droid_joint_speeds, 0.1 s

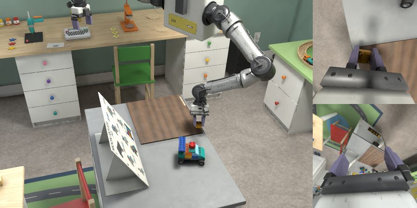R joints 95 60 -80 99 97 -97 117, 526 -347 437, 6 10 -99, -97 -22 -8, 94. L joints 46 68 -92 119 26 -71 114, 371 383 65, 31 28 -91, 68 -73 1, 31. Torso joints 490. Base. Camera 1530 1174 1206, -58 -55 -59, -69 72 1

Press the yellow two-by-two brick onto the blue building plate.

[0.00, 0.00, 0.00, 0.00, 0.00, -0.01, 0.00, 0.00, 0.65, 0.03, -0.23, -0.16, 0.46, 0.12, -0.38, 1.00, -0.003, 0.000, 0.000, 0.00]
